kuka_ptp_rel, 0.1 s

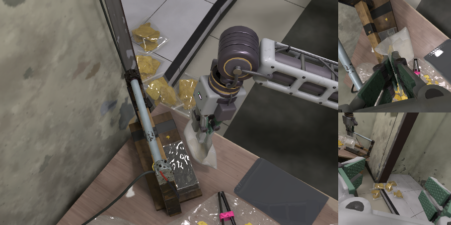R joints -27 13 -5 127 -95 46 -80, 433 -61 265, 55 83 -7, 83 -54 12, 112. L joints -8 30 39 103 22 -95 114, 403 698 189, 20 28 -94, -56 -75 -34, 2. Torso joints 18. Camera 65 1116 1091, 39 -38 -84, -80 -59 -11

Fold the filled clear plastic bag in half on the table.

L: PTP_REL {A1 -1.00, A2 1.13, A3 -0.43, A4 0.00, A5 1.28, A6 0.29, A7 -3.99}
L: GRIP(0.0)
